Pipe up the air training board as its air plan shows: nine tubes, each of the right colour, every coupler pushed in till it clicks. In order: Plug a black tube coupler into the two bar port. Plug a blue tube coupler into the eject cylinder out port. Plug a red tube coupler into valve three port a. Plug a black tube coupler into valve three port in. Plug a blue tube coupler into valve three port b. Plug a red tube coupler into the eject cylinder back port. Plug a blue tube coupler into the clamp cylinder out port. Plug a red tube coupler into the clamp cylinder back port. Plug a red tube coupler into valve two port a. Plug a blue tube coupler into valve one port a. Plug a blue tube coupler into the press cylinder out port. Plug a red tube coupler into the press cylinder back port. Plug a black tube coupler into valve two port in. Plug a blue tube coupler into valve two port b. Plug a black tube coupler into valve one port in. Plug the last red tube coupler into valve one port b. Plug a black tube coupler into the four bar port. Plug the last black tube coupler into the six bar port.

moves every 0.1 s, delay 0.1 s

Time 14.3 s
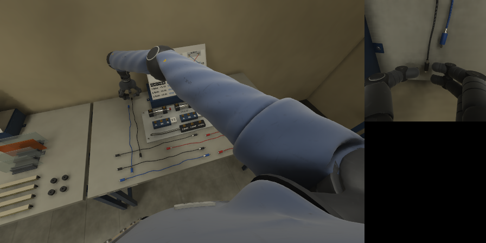C553 R402701456490599513406495467024t500476659i515523660m485523660e483575369 E484553

hold
hold
hold
R501498495
R501497494
hold
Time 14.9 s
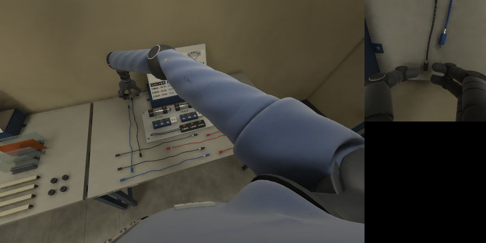C553 R402701455490599513406495467024t500476659i515523660m485523660e484575370 E484553

hold
hold
R501500498
R501502498500501500500
R500503497
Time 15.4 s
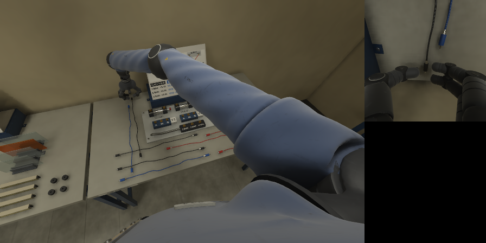C553 R402701455490599513406495467024t500476659i515523660m485523660e484575370 E484553

R500504496500501500500
R500504496500502500500
R500504497500502500500
R500503497500502500500
R500503497500502500500
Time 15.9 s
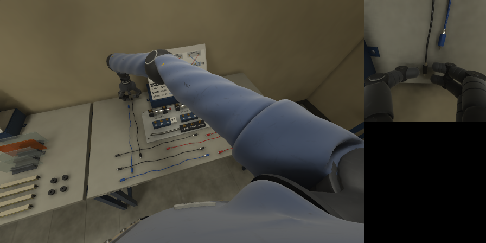C553 R401704455490599513405494470024t500476659i515523660m485523660e481578367 E484553

R500503496
R501504496
R502504497
R502504496
R502503496
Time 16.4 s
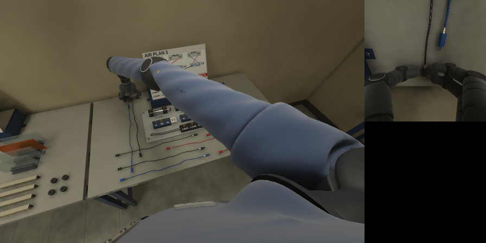C553 R401707455490599513404494472024t500476659i515523660m485523660e477582364 E484553

R502503496
R502503496
R503503496e495509494
R503503496e498507496
R502496496i500500501e494507493
